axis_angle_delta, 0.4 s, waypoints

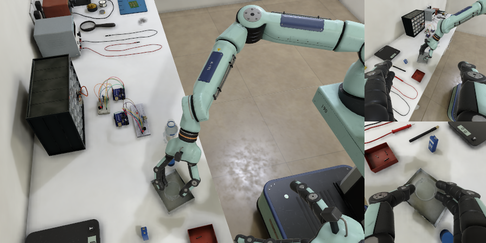R 765 -53 42, 37 47 -81, 80 -60 2, 47, tips 0 -35 176, 15 34 177, -15 34 178. L 597 206 338, 41 -72 -57, -86 -51 3, 152, tips 0 92 177, 15 -91 178, -15 -91 178. Camera 840 404 962, -14 -61 -78, -97 23 0

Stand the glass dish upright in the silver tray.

right position: -0.1 0.0 -1.2; rotation: -0.59 -0.24 0.77 0.1; gripper: 3.2; thumb: 0.0 1.2 -0.3; index: 0.0 -0.8 -0.2; middle: 0.0 -0.8 -0.2
left position: 0.0 0.0 0.0
